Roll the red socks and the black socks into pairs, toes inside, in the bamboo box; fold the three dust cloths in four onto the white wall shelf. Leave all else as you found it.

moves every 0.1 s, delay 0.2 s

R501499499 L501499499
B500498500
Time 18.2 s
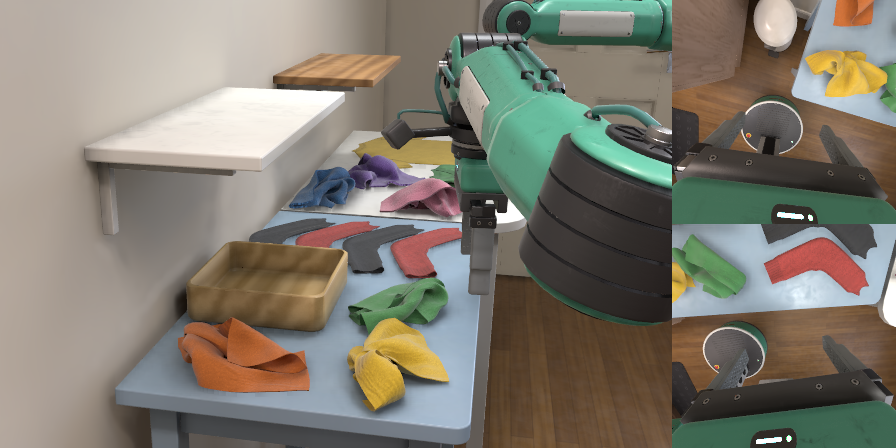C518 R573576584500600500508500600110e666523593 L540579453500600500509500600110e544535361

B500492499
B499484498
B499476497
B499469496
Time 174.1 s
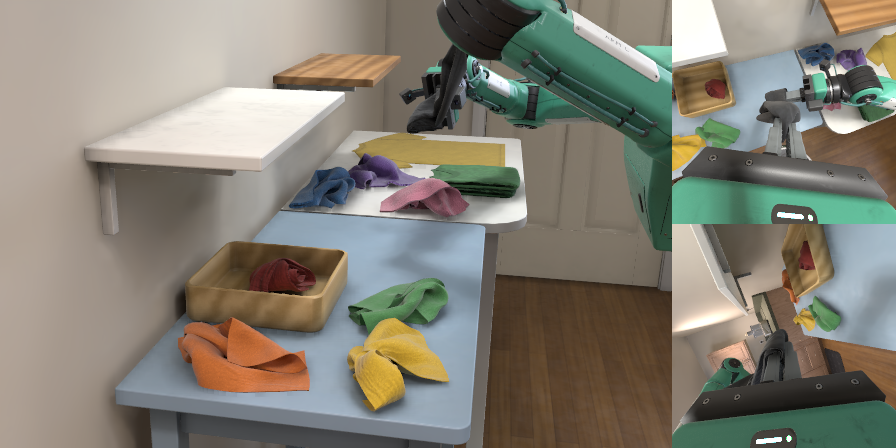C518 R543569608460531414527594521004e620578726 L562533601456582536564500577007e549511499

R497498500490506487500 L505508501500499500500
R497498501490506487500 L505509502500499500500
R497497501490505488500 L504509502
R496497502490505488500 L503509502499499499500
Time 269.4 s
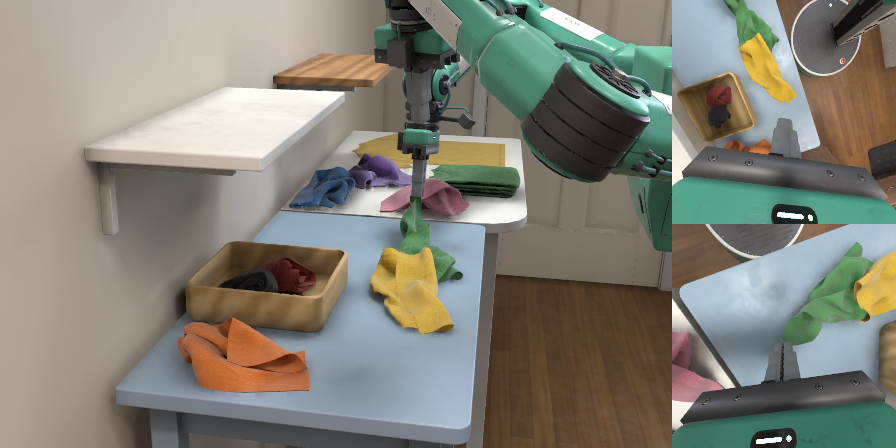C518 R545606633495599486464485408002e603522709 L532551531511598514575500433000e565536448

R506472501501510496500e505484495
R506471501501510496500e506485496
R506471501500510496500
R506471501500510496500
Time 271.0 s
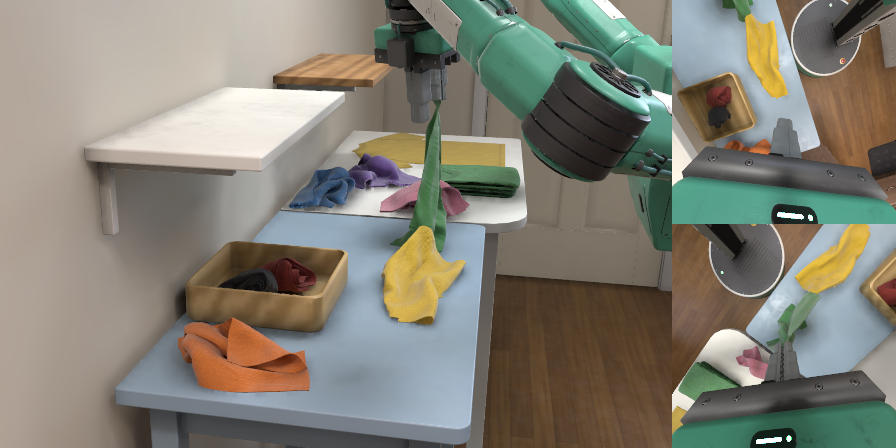C518 R552561633508599489421500438002e615500705 L532551531511598514575501433000e565536448

hold
hold
hold
hold
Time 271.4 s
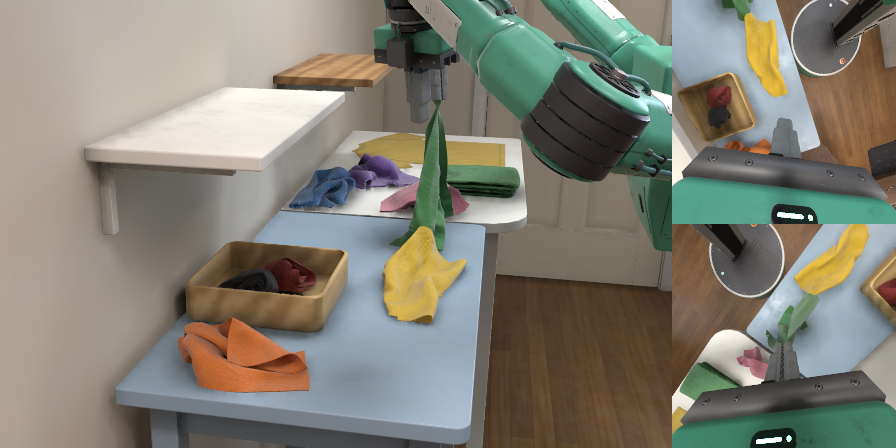C518 R552561633509599489421500438002e615500705 L532551531511598514575500433000e565536448

hold
hold
hold
hold
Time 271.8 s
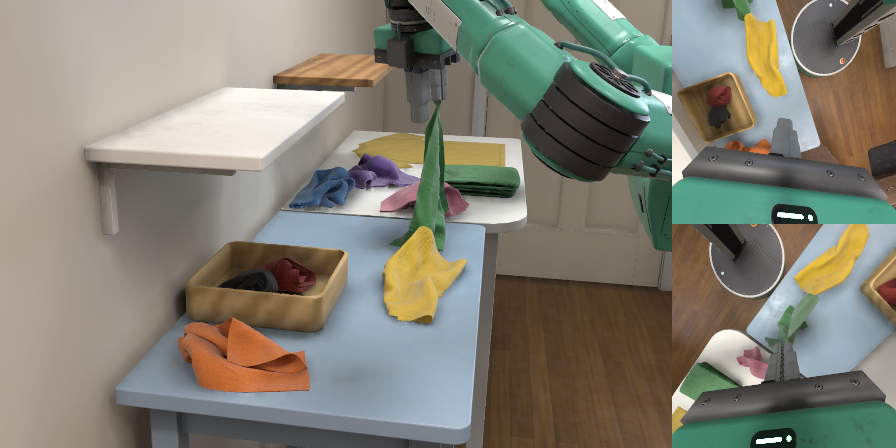C518 R552561633509599489421500438002e615500705 L532551531511598514575501433000e565536448

hold
hold
hold
hold
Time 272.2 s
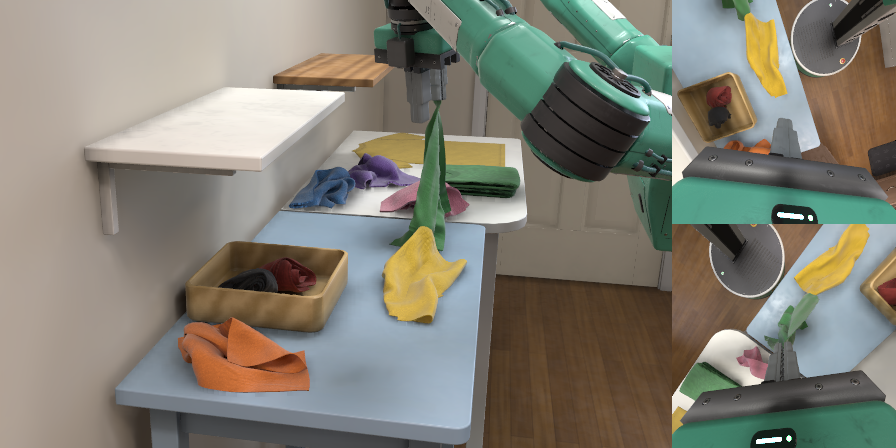C518 R552561633509599489421500438002e615500705 L532551531511598514575501433000e565536448

hold
hold
hold
hold
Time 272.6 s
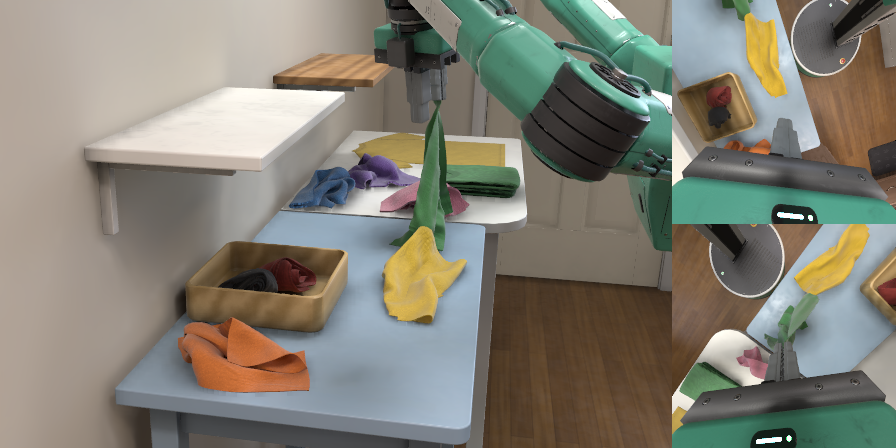C518 R552561633509599489421500438002e615500705 L532551531511598514575501433000e565536448

hold
hold
R502488501499503499500
R503477501498506499500
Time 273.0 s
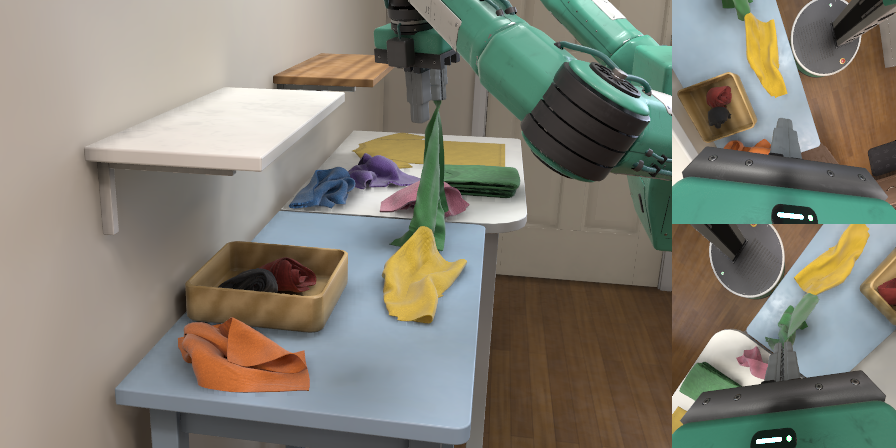C518 R552561633509599489421500439002e615500705 L532551531511598514575501433000e565536448

R503472502498507499500
R504473502498507499500
R503473502497507498500
R503473501497507498500
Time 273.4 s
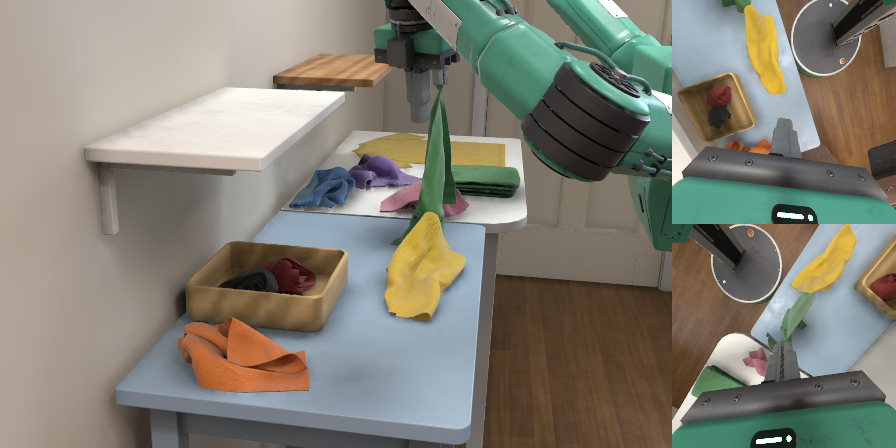C518 R553551634509598485416499446002e618498705 L532551531511598514575501433000e565536448

R503472502498507499500
R503473502498507499500e506492496
R503473501497507498500e506492495
R503474501498506498500
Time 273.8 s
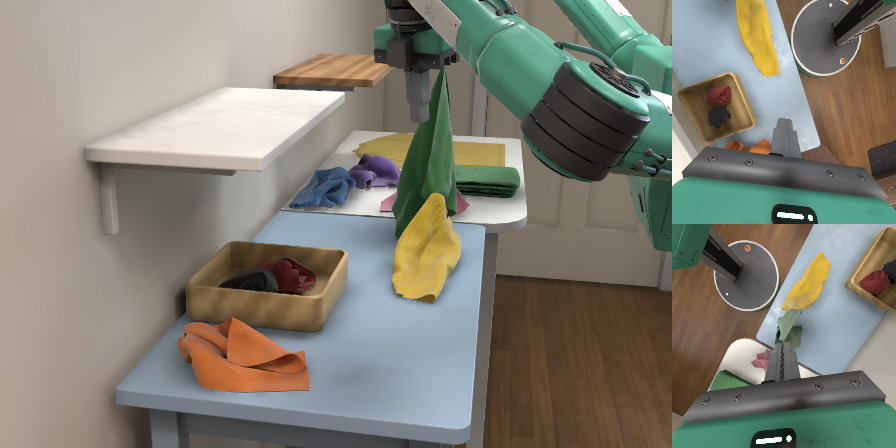C518 R554540634509598480411500455002e621495704 L532551531511598514575500433000e565536448

R502484501499504499500
hold
hold
hold
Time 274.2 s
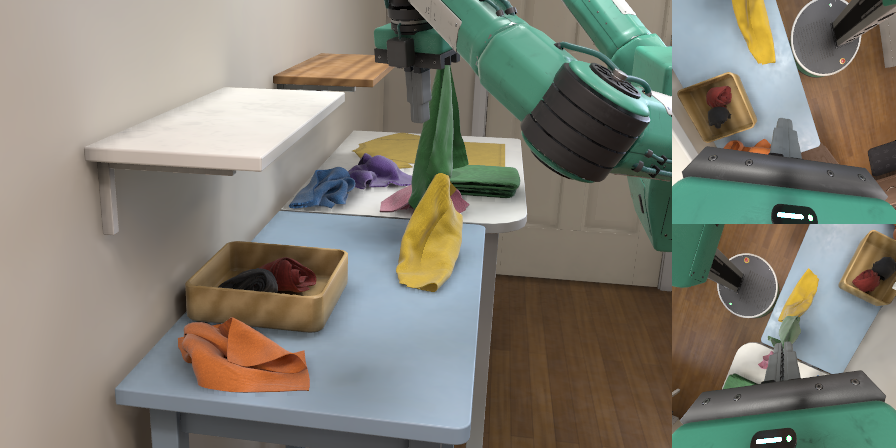C518 R554533635510597478408500461002e623493703 L532551531511598514575501433000e565536448

hold
R502499500
hold
hold
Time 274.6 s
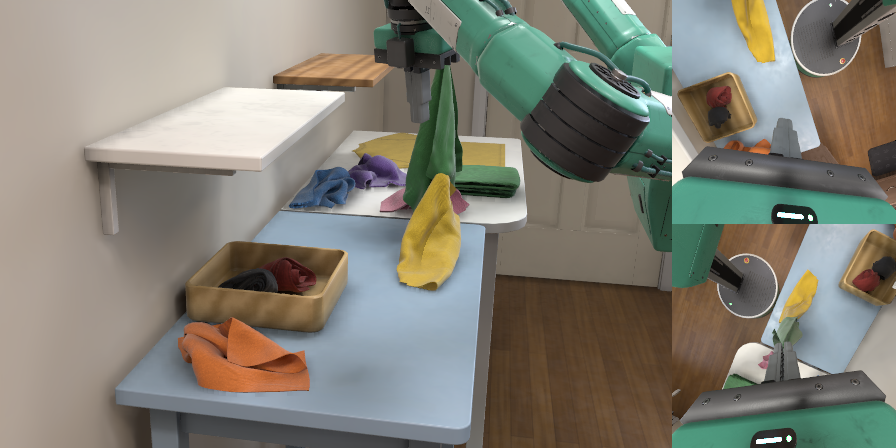C518 R554533635510597478408500461002e623493703 L532551531511598514575501433000e565536448

hold
hold
hold
hold
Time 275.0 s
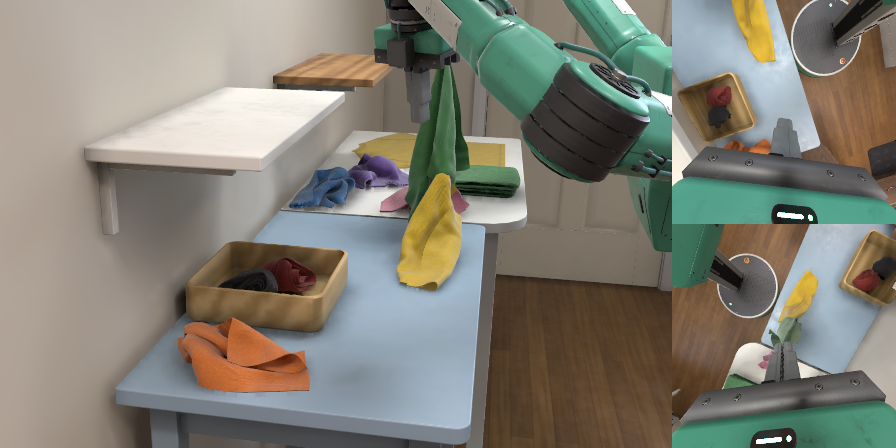C518 R554533635510597478408500461002e623493703 L532551531511598514575501433000e565536448

hold
hold
hold
hold
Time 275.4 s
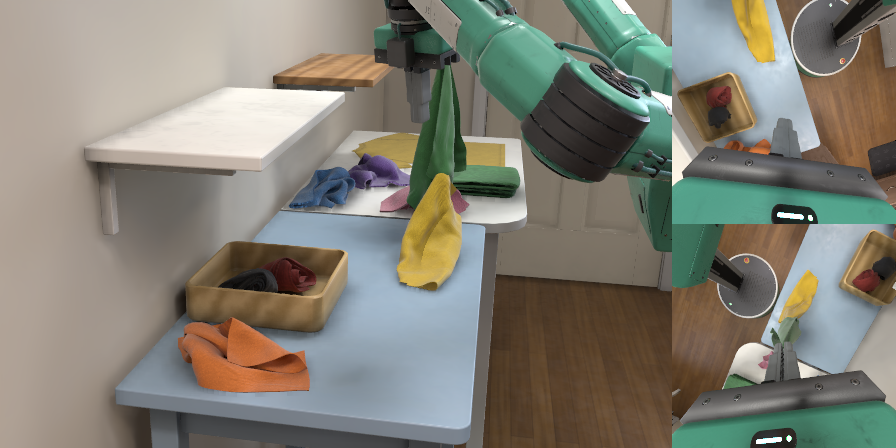C518 R554533635510597478408500461002e623493703 L532551531511598514575501433000e565536448

hold
hold
hold
hold
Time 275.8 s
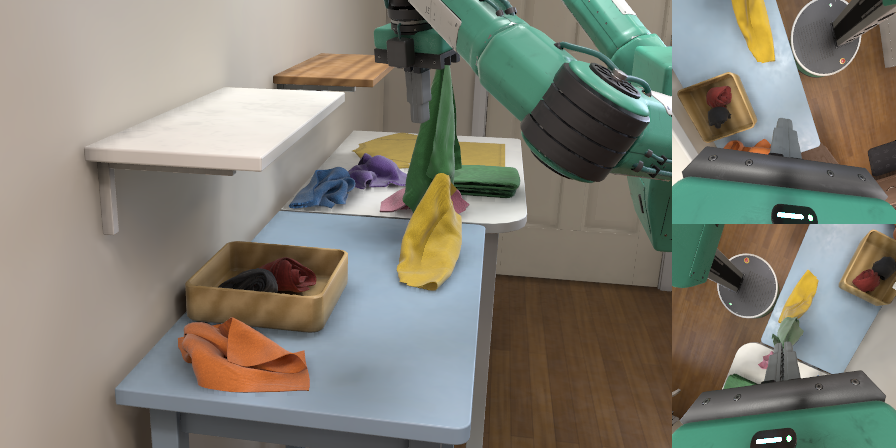C518 R554533635510597478408500461002e623493703 L532551531511598514575501433000e565536448

hold
hold
hold
hold
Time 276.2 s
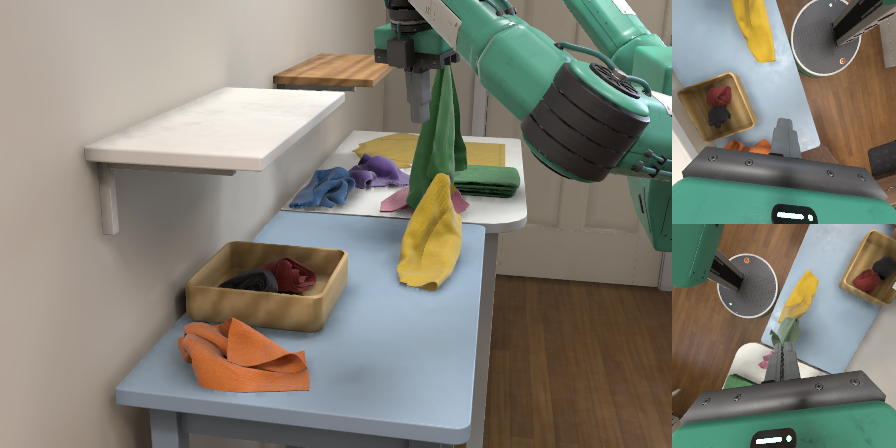C518 R554533635510597478408500461002e623493703 L532551531511598514575501433000e565536448

hold
hold
hold
hold
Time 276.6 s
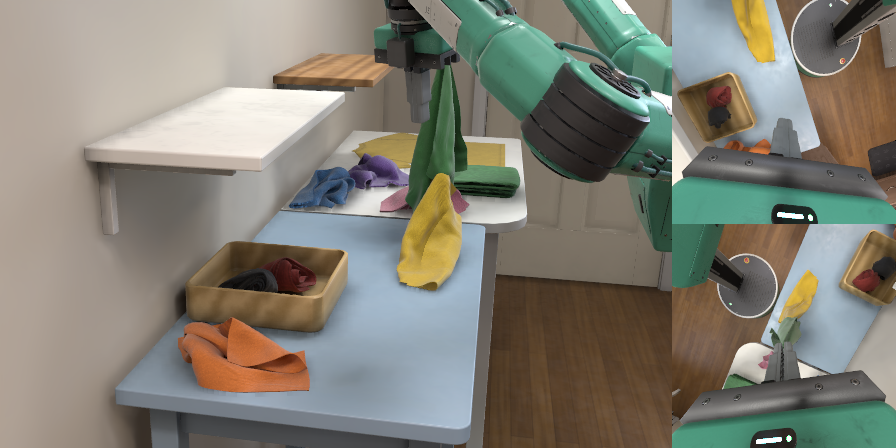C518 R554533635510597478408500461002e623493703 L532551531511598514575501433000e565536448

hold
hold
hold
hold
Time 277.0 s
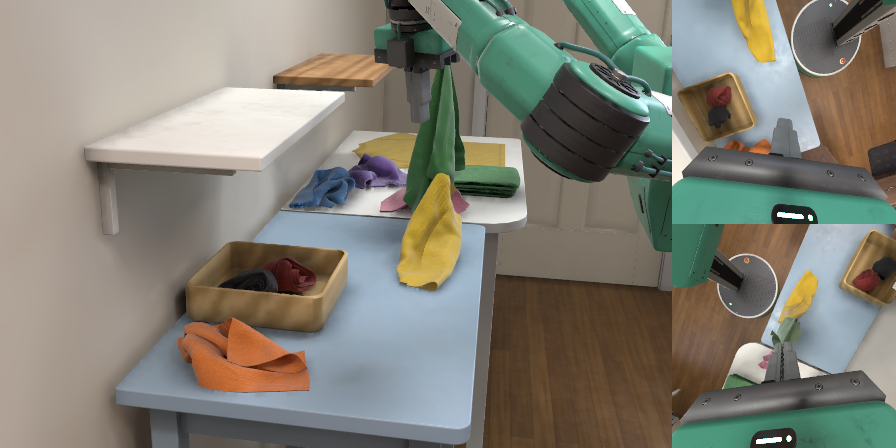C518 R554533635510597478408500461002e623493703 L532551531511598514575501433000e565536448

hold
hold
hold
R502502503502496500500 L503517515499499501500
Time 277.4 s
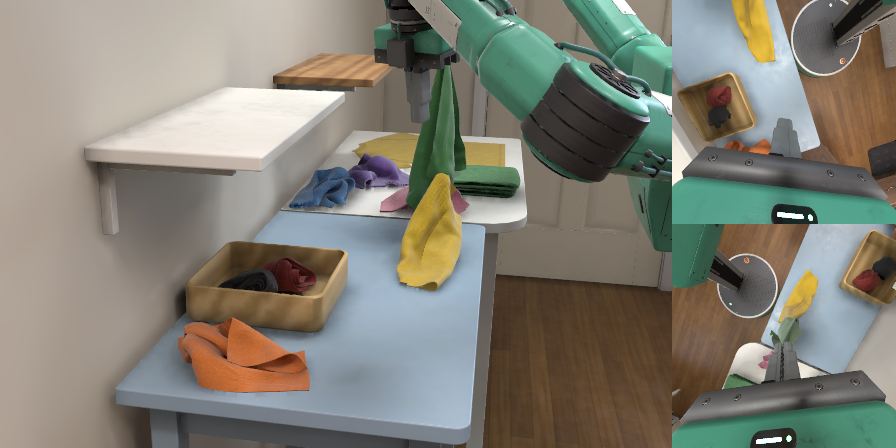C518 R554533635510597478408500461002e623493703 L532551531511598514575501433000e565536448

R503505505504491499500 L505535530498497502500
R503506506505489499500 L505543537497497502500
R503506507506490499500 L504541535497497502500e483506519
R503506506506490499500 L505540533497497502500e483506520
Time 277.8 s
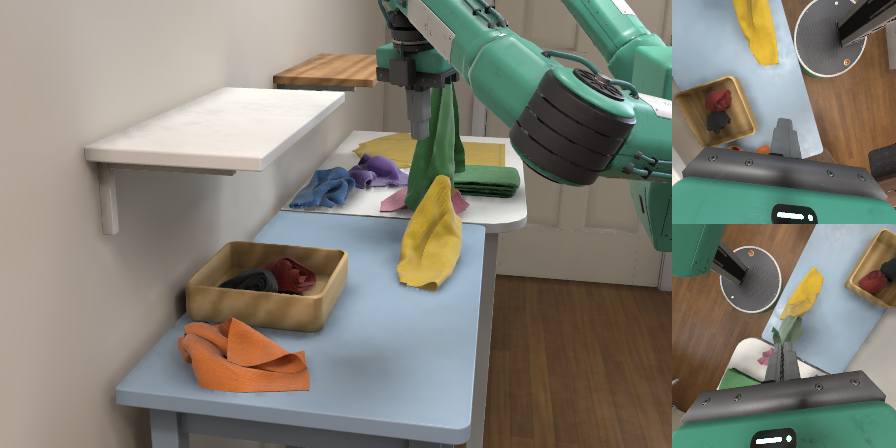C518 R555535636513598484412503452002e621493702 L533563540509599511577500436000e560539453

R504506505506490499500 L505539531498497502500e483508521
R503506506506490499500 L504539530498497502500
R503506506506490499500 L503537527498496503500
R503506506506490499500 L504537526497496503500
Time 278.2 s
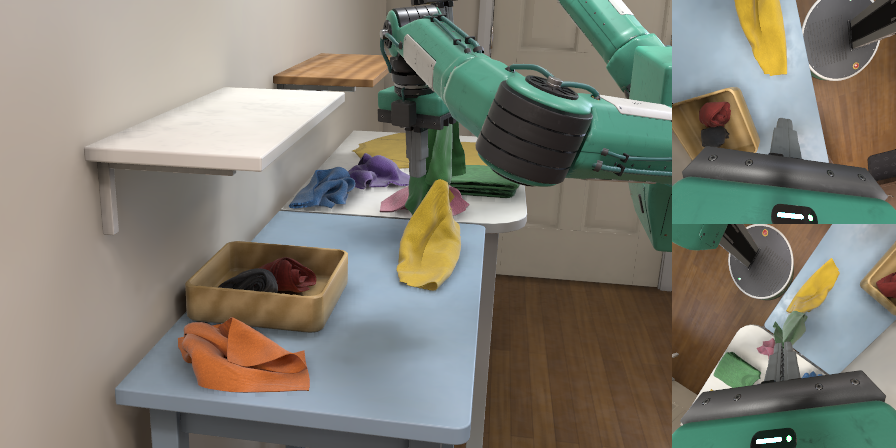C518 R556538639516599496422510439002e619493701 L535583555506600507580499440000e553542461

R503505506506490499500 L504536524497497502500
R503505506506489499500 L503536523498497502500e486511525
R503505506505490499500 L503534520498497502500e488510523
R503505505505490499500 L503533518498497503500e489511523
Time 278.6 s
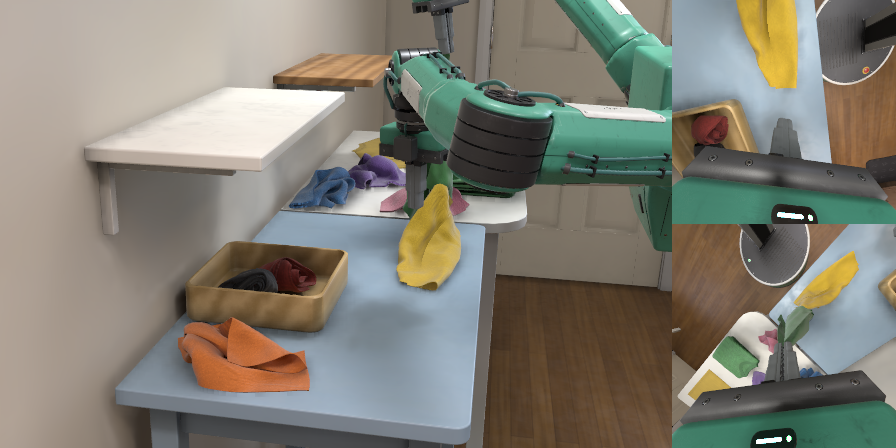C518 R556541642518598506431517430002e617493700 L535597565503600503583499444000e547546471

R503505505506490499500 L502534518498497502500e490512521
R502506505506490499500e494500495 L502534516e491515520
R502505506506490499500e495498496 L502533515
R502505506506489499500 L502533515500500501500
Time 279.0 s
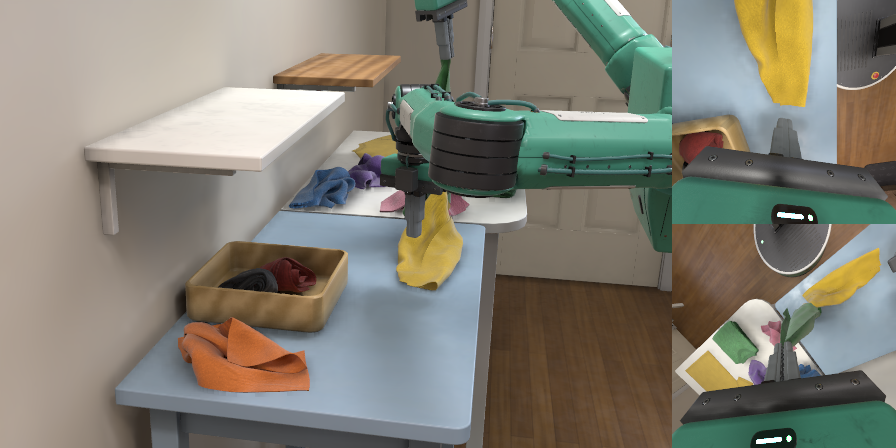C518 R557543644518597516442524422002e616494698 L536612572501600500585499447000e543551480

R502506505506489499500 L502533514
R502506505506490499500 L502528510
R502505505506490499500e499495494 L501523506
R502505505506490499500e503489490 L501517503
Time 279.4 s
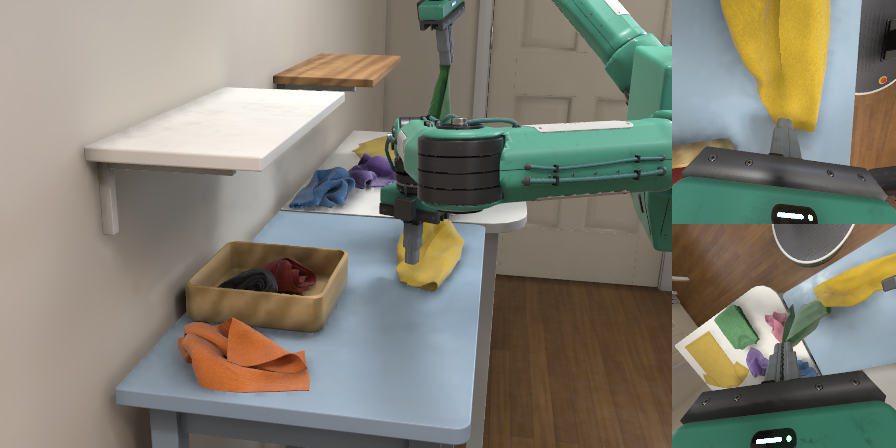C518 R557546646516595527455532416002e615493697 L536625578500600500585500447000e540559486

R503504505505490499500e502492492 L501512501
R502504505505490499500 L501508499
R501505506505491499500 L501506499
R500504503504494499500
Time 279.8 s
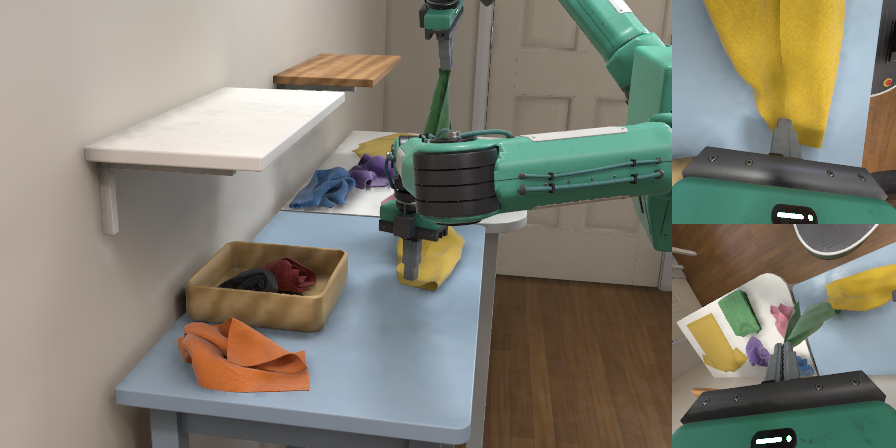C518 R558548649513592537469539414002e616490695 L536631579500600500585500447000e540562487

R500501501
hold
hold
hold
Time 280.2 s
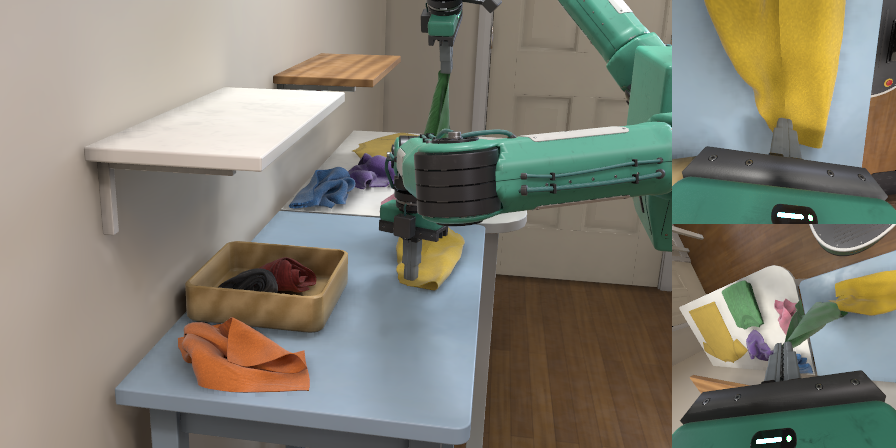C518 R558549650512591541474543413002e615490695 L536631579500600500585501447000e540562487

hold
hold
hold
hold
hold
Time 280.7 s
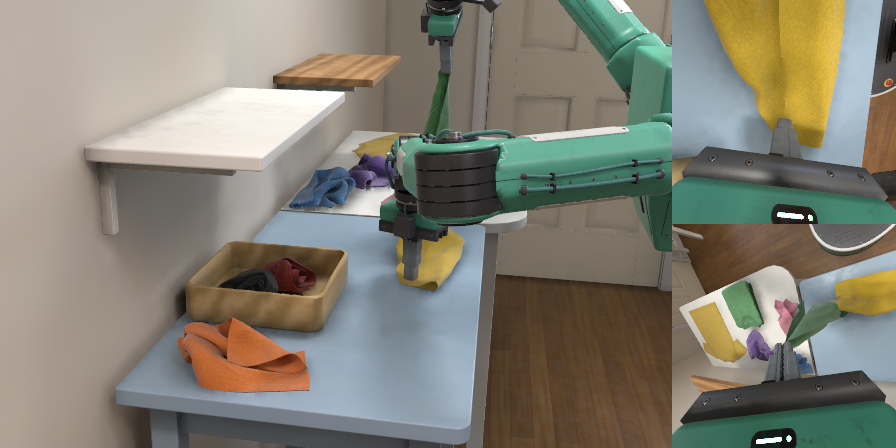C518 R558549650512591541473542413002e615490695 L536631579500600500585500447000e540562487

hold
hold
hold
R500493498
R500488497
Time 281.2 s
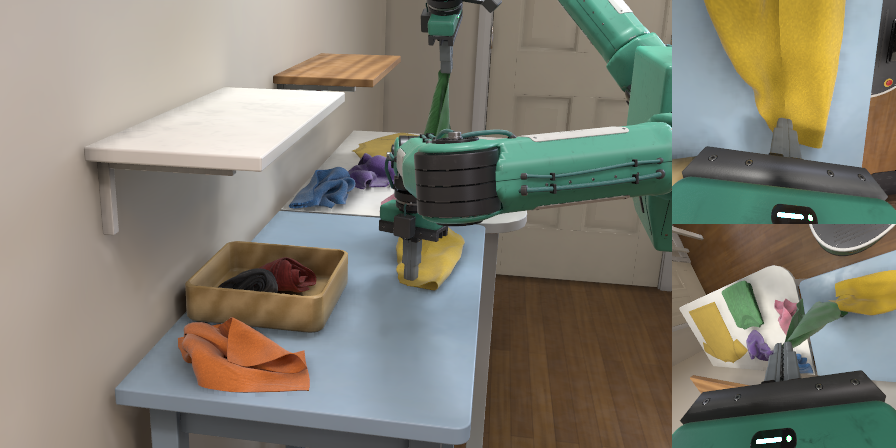C518 R558549650512591541473542413002e615490695 L536631579500600500585500447000e540562487

R500485496e503492493 L501506499
R500485497e505489491
R500485497e506488489
R500486497e505490490
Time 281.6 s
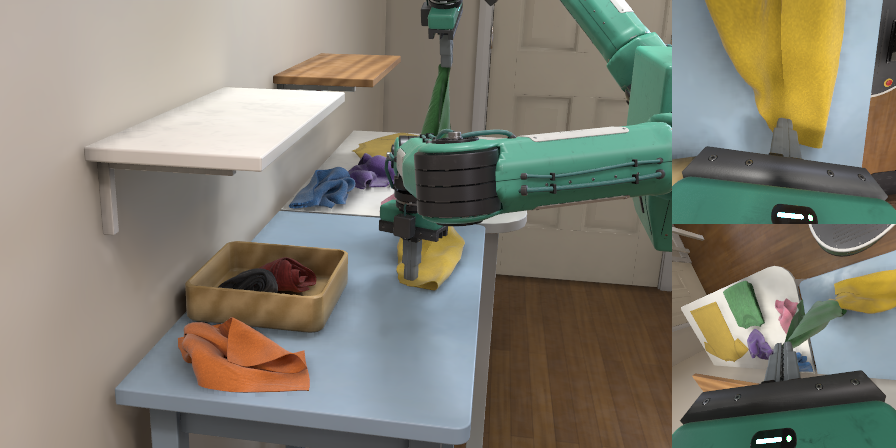C518 R557544649512591540473542413002e617487692 L536631579500600500585500447000e540562487

R500485497e503492492
R500486497
R500491498
hold
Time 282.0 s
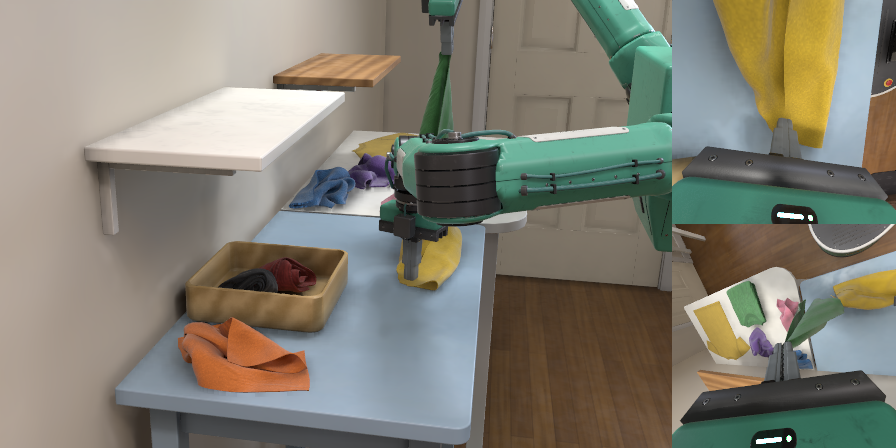C518 R557538648512591541473542413002e619483689 L536631579500600500585500447000e540562487

hold
hold
hold
hold
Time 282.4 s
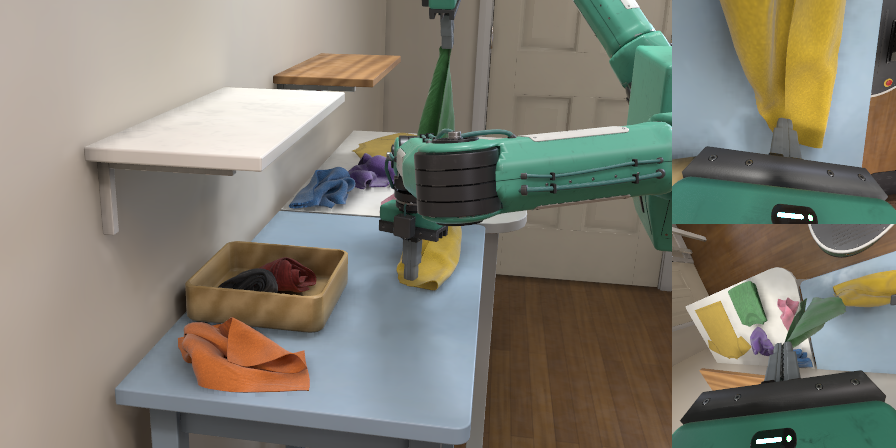C518 R557537647512591541473542413002e619483689 L536631579500600500585500447000e540562487

hold
hold
hold
R501497501
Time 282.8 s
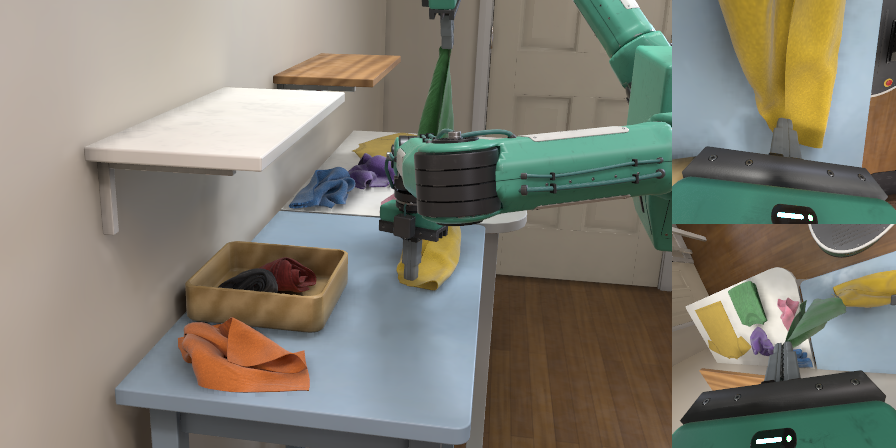C518 R557537647512591541473542413002e619483689 L536631579500600500585500447000e540562487

R501495502
R502495503
R502495503
hold
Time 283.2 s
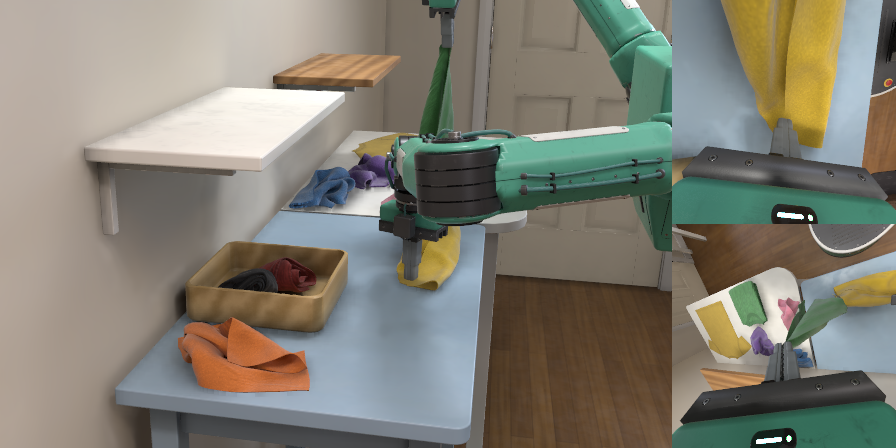C518 R557536648512591541473542413002e619483689 L536631579500600500585500447000e540562487

hold
R500500500
hold
hold
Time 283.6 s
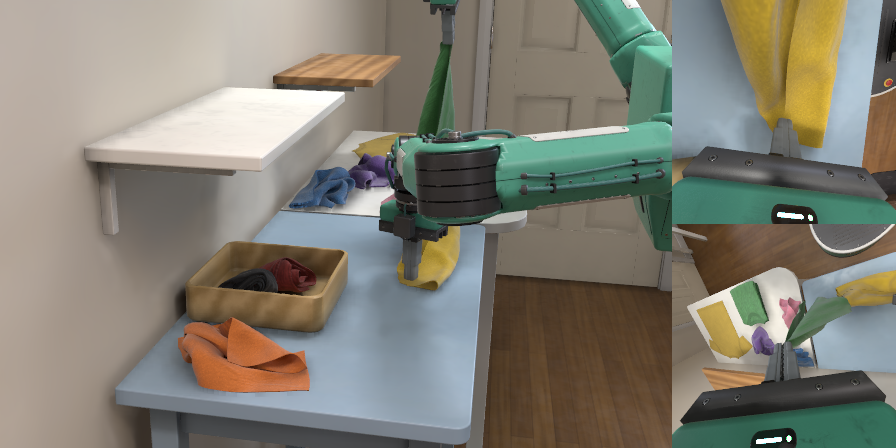C518 R558535649512591541473542413002e620483689 L536631579500600500585500447000e540562487

hold
hold
hold
hold
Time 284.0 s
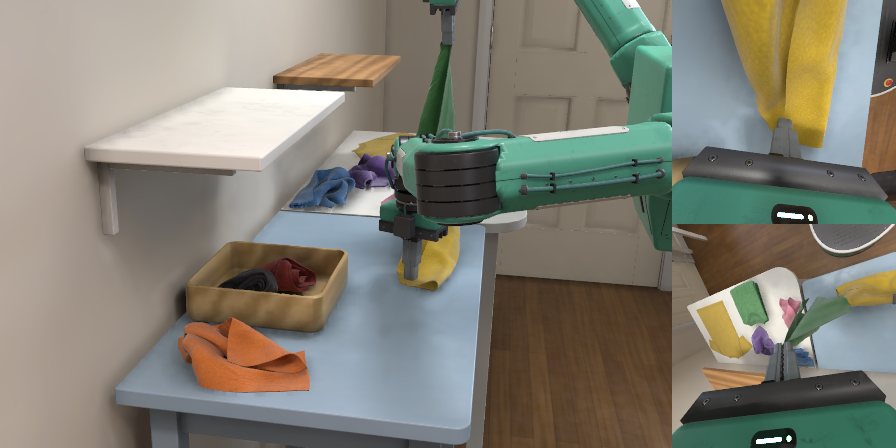C518 R558535649512591541473542413002e620483689 L536631579500600500585500447000e540562487

hold
R501497501
R501495503
R502495503
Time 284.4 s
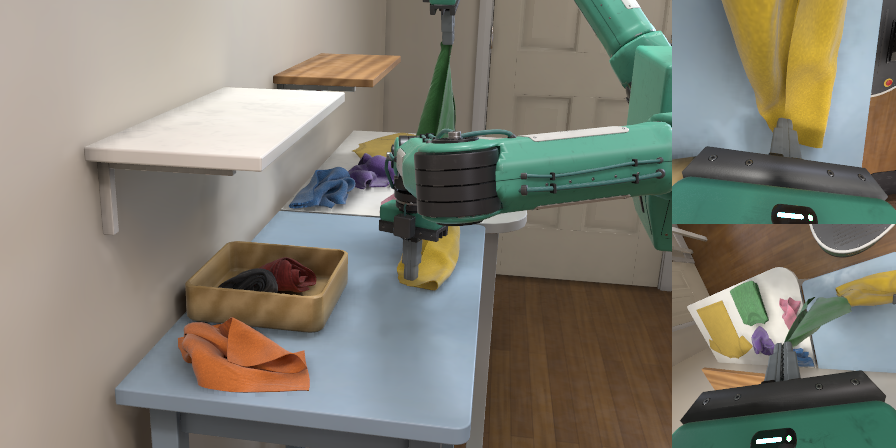C518 R558535649512591541473542413002e620483689 L536631579500600500585500447000e540562487

R502495503
hold
hold
hold
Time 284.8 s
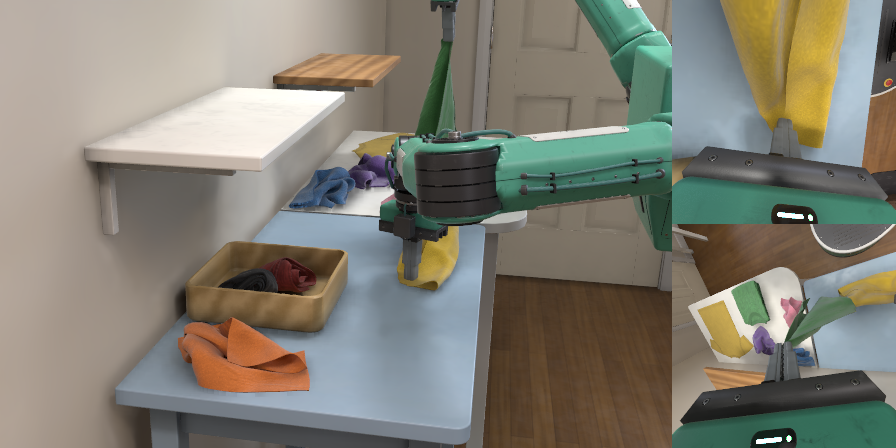C518 R558533650512591541473542413002e621483690 L536631579500600500585500447000e540562487

hold
hold
hold
hold
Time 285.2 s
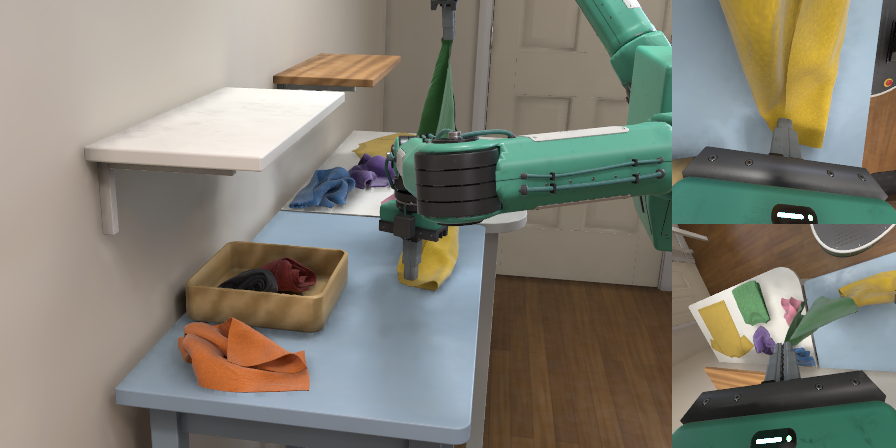C518 R558533650512591541473542413002e621483690 L536631579500600500585500447000e540562487

R501497502
R501495503
R502495503
R502495503
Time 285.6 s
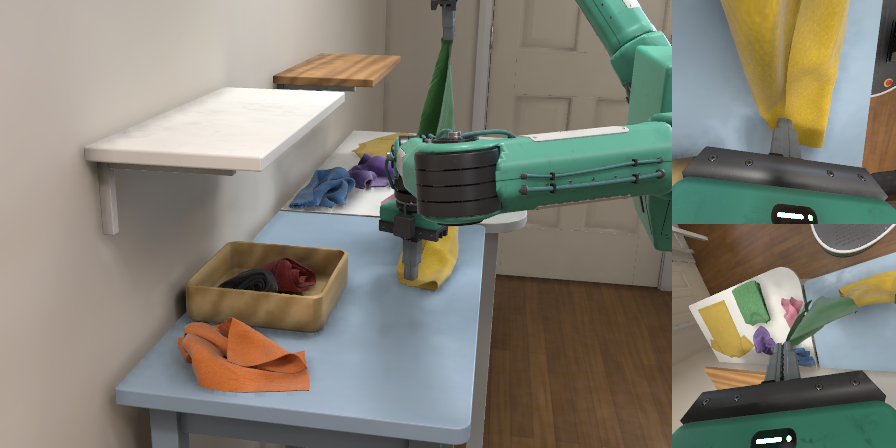C518 R558532651512591541473542413002e621483690 L536631579500600500585500447000e540562487

hold
hold
hold
hold
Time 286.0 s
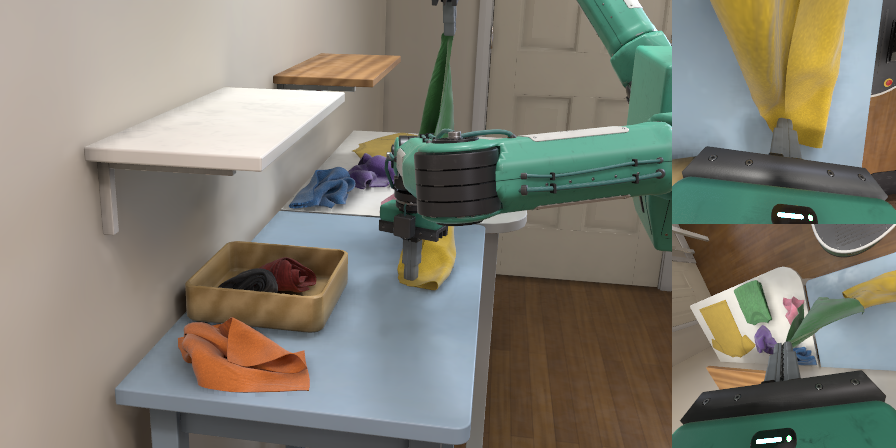C518 R559531652512591541473542413002e622483691 L536631579500600500585500447000e540562487

hold
hold
hold
hold
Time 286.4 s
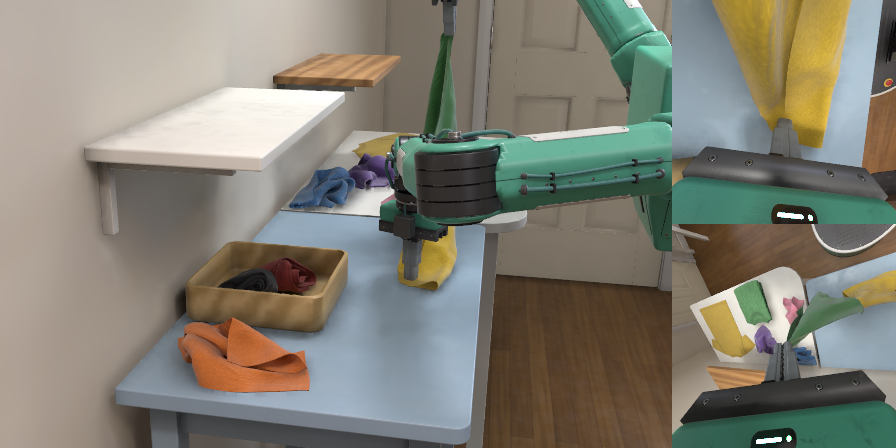C518 R559531652512591541473542413002e622483691 L536631579500600500585500447000e540562487

hold
hold
hold
hold
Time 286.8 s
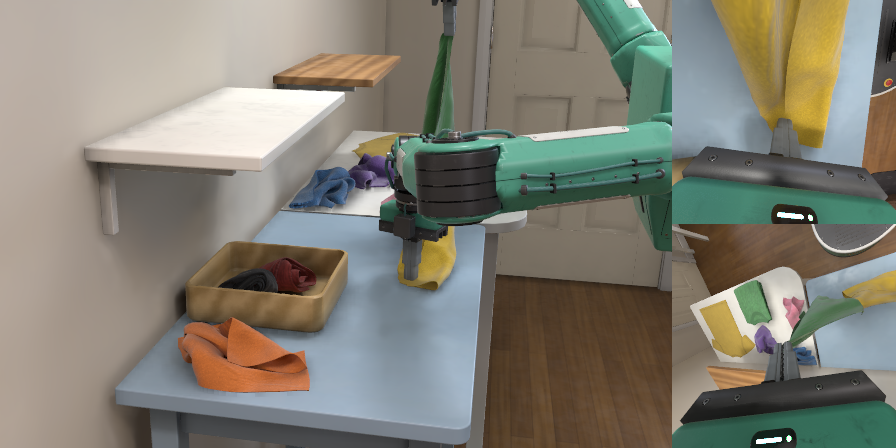C518 R559531652512591541473542413002e622483691 L536631579500600500585500447000e540562487

hold
hold
hold
hold
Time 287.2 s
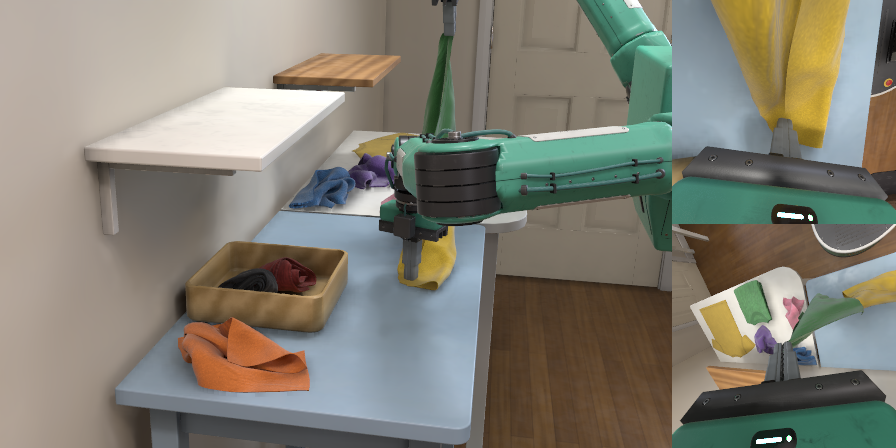C518 R559531652512591541473542413002e622483691 L536631579500600500585500447000e540562487

hold
hold
hold
hold
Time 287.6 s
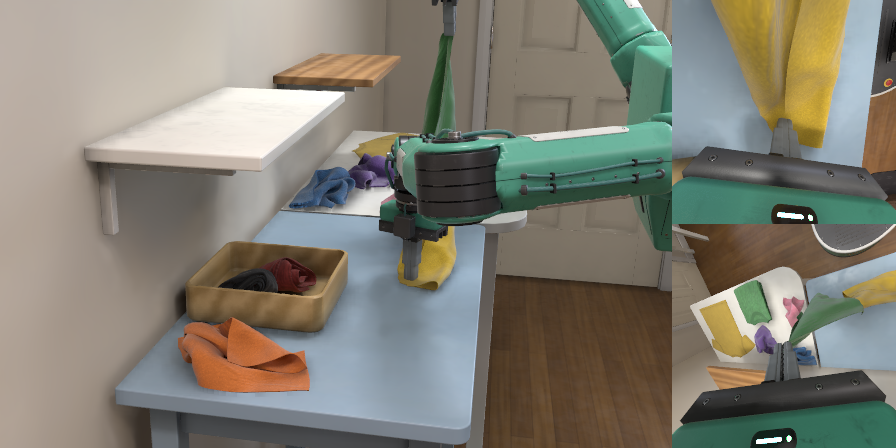C518 R559531652512591541473542413002e622483691 L536631579500600500585500447000e540562487

hold
hold
hold
hold
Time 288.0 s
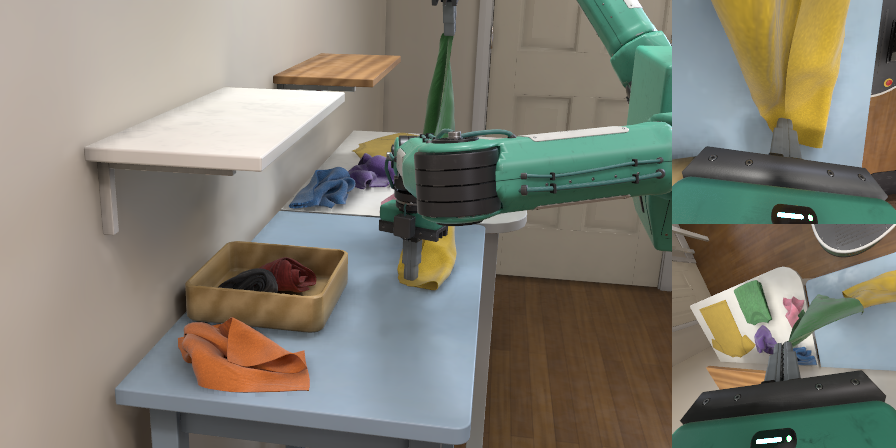C518 R559531652512591541473542413002e622483691 L536631579500600500585500447000e540562487

hold
hold
hold
hold
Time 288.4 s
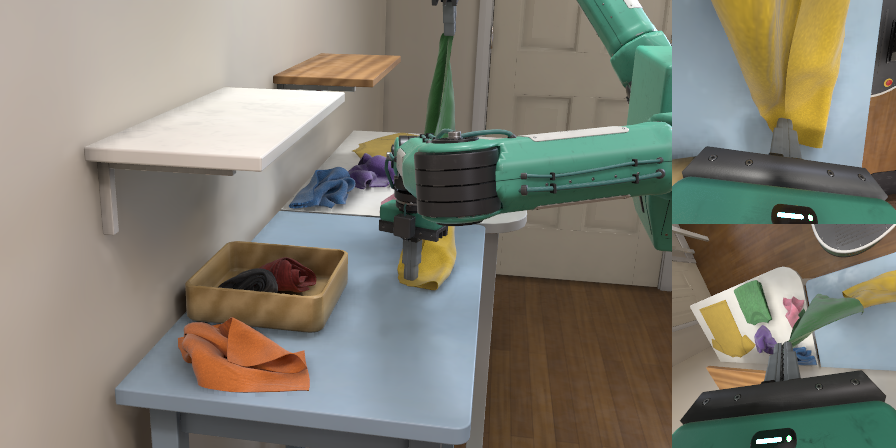C518 R559531652512591541473542413002e622483691 L536631579500600500585500447000e540562487

hold
hold
hold
hold
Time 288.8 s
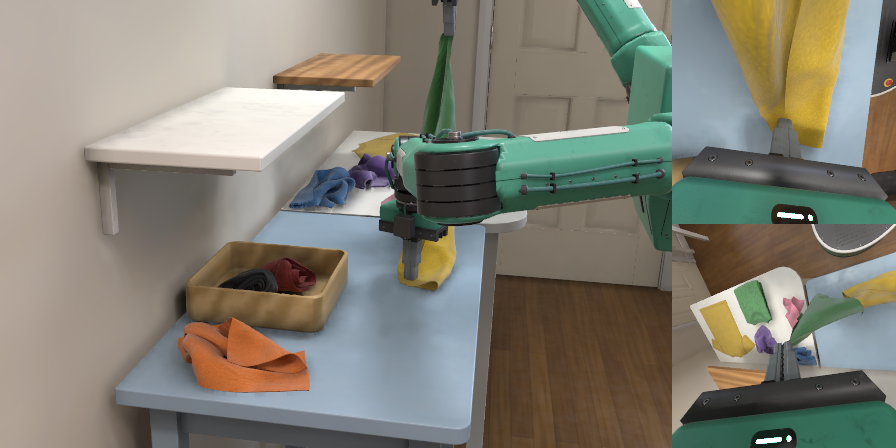C518 R559531652512591541473542413002e622483691 L536631579500600500585500447000e540562487

hold
hold
hold
hold
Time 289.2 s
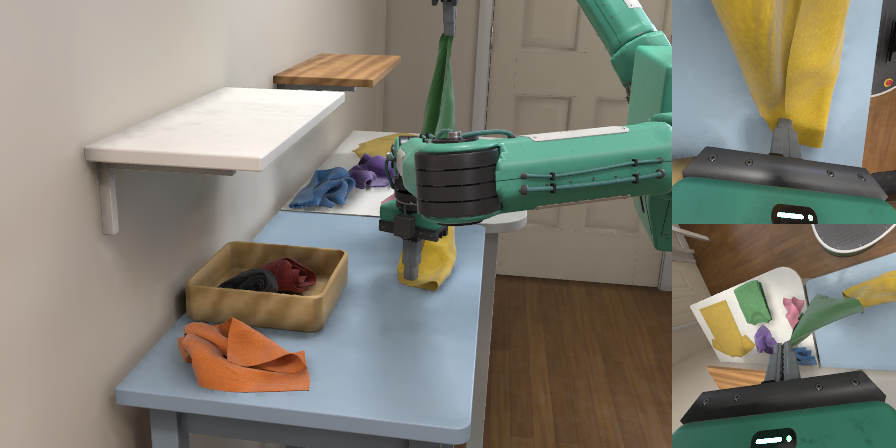C518 R559531652512591541473542413002e622483691 L536631579500600500585500447000e540562487

hold
hold
hold
hold
